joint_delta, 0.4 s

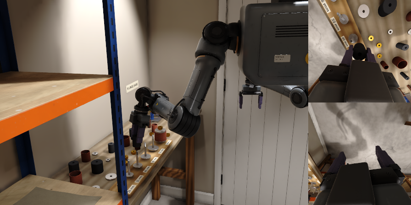R joints 30 -12 -31 74 21 -106 12, 534 8 180, 0 0 -100, 0 -100 0, 94. L joints -35 17 36 116 66 -110 42, 109 589 150, -16 18 -97, 74 67 0, 39. Torso joints 614. Base. Camera -1079 329 668, 95 14 -27, 13 -99 -4

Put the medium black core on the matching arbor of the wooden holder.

R500500499500500501500500 L482447546521470512509492 B500500500
